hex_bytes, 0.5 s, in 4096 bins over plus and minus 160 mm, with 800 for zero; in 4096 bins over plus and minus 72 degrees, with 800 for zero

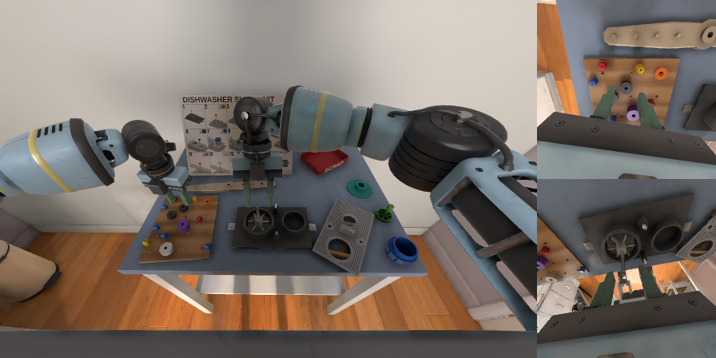R -23 368 275, 2 92 -40, 100 0 4, 42. L -266 428 327, 1 100 0, 99 -1 -17, 39. Base. Head 0 46. Camera 488, 0 72 69, 100 0 0

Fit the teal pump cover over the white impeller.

983CBA7137FC8BF8038F8800800800800800800A62800800800800800
